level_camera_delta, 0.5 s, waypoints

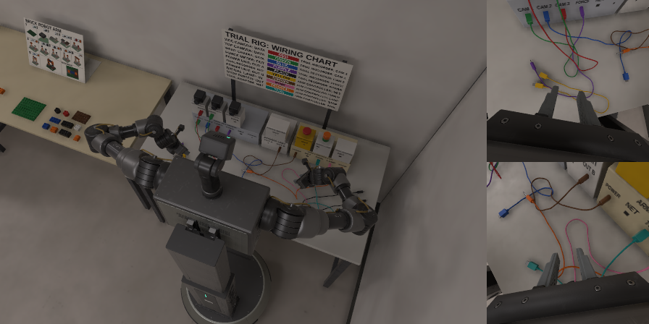R 258 1749 851, -34 87 37, 74 0 68, 33. L -310 1665 973, 27 93 26, 69 0 -72, 36. Base. Camera 1874, -1 88 48, 100 1 0

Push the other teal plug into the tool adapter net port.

R444510444499429500500 L500500500 B500500500
